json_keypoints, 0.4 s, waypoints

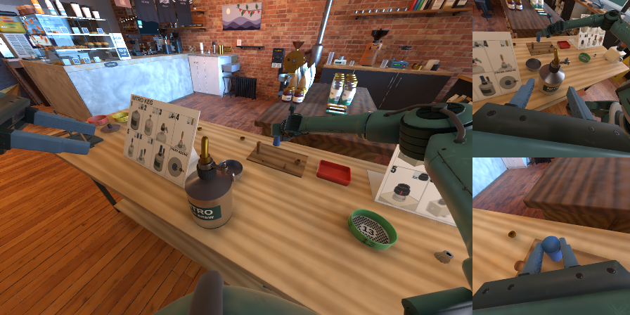R 737 -299 117, 80 -12 -59, -14 -99 0, 33. L 390 219 335, 31 -79 -52, -93 -37 0, 64. Base. Head -8 37. Camera 115 -12 472, 79 -11 -60, -14 -99 0
{"right": {"points": [640.6, -284.7, 187.6, 740.5, -272.5, 117.2, 733.2, -324.6, 117.5]}, "left": {"points": [352.7, 314.1, 397.2, 351.0, 203.4, 334.7, 429.3, 234.4, 334.3]}, "base": [0.0, 0.0, 0.000], "head": [-0.138, 0.649]}

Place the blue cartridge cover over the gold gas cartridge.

{"right": {"points": [605.5, -264.3, 269.0, 701.8, -239.6, 198.7, 703.6, -281.3, 198.9]}, "left": {"points": [352.7, 313.8, 397.4, 350.9, 203.1, 334.9, 429.2, 234.1, 334.6]}}
